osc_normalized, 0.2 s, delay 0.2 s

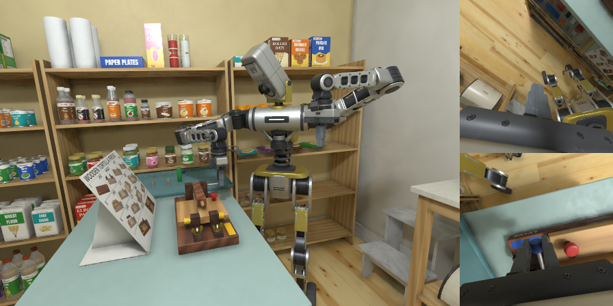R 372 -201 106, 0 0 -100, 82 57 0, 20. L 380 200 288, 0 0 -100, -48 -88 0, 0. Base. Camera 1285 192 439, -92 -35 -20, -34 94 -4

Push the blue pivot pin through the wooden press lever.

[0.017, -0.029, -0.001, 0.000, 0.000, 0.000, 1.00, 0.000, 0.000, 0.000, 0.000, 0.000, 0.000, 1.00, 0.000, 0.000, 0.000]
